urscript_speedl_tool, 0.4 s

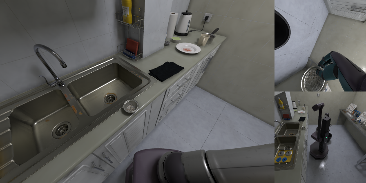R 782 674 97, 81 43 -40, 28 31 91, 0, tips 15 39 125, 21 50 121, 5 50 122, -10 40 66, -21 39 60. Base. Head 2 48. Camera 1335, 0 74 67, 100 0 0

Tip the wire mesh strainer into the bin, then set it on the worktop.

speedl(in_tool([-0.042, 0.005, -0.095, -0.07, 0.20, -0.11]), a=5)
rq_move(254)
set_thumb([0.000, 0.000, 0.000])
set_index([0.000, 0.000, 0.000])
set_middle([0.000, 0.000, 0.000])
set_ring([0.000, 0.000, 0.000])
set_little([0.000, 0.000, 0.000])
set_base([0.000, 0.000, 0.000])
set_head([0.00, 0.00])
